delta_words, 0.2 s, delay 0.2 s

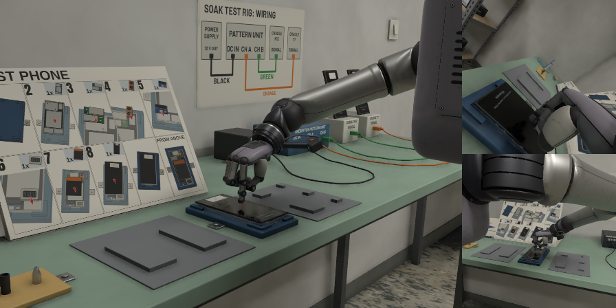R 26 269 895, -19 95 -24, -69 -30 -66, 0, tips 18 38 67, 14 40 105, 5 37 63, -8 34 55. Base. Camera 310, 0 21 98, 100 -2 0

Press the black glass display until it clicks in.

R left 1 down 8t500500500i500500500m500500500r500500501 B500500500
